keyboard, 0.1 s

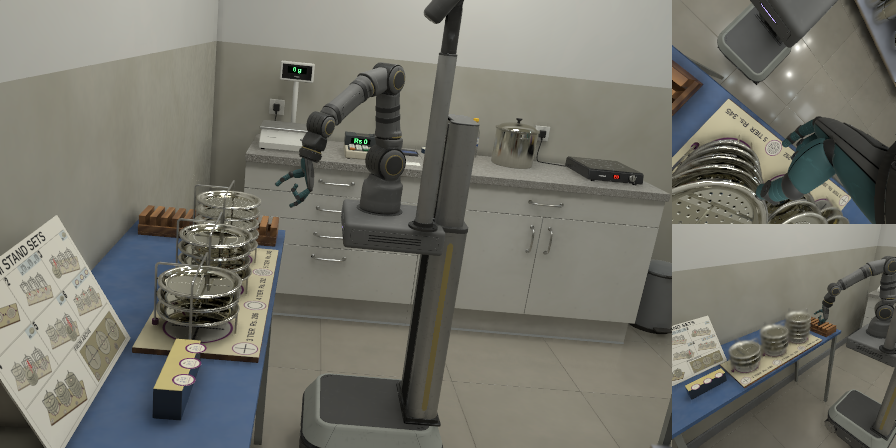R -93 472 1825, -78 62 -9, 63 75 -21, 39, tips 13 4 105, 13 75 105, 5 37 62. Base. Camera 1511, 3 29 96, 99 -10 0

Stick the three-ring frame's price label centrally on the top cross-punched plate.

> d2 f3 s1 k3 e6 l1 x16 thumb 0 3 0 index 0 -3 0
